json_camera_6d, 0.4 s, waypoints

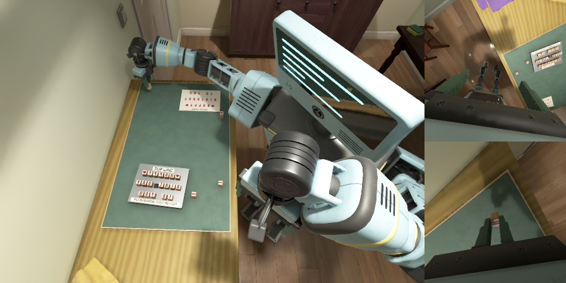R -334 -302 1229, -1 55 84, 42 -76 50, 17. L 108 144 505, 0 54 84, -74 -57 37, 110. Base. Camera 949, 0 -54 -84
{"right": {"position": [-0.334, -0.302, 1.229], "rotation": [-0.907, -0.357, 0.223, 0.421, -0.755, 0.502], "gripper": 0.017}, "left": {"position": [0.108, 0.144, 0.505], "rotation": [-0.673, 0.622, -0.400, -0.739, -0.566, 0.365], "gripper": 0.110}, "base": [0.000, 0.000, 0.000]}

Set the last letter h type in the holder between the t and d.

{"right": {"position": [-0.305, -0.198, 1.124], "rotation": [-0.940, -0.288, 0.183, 0.341, -0.786, 0.516], "gripper": 0.000}, "left": {"position": [0.108, 0.144, 0.505], "rotation": [-0.673, 0.622, -0.400, -0.739, -0.566, 0.365], "gripper": 0.110}, "base": [0.000, 0.000, 0.000]}
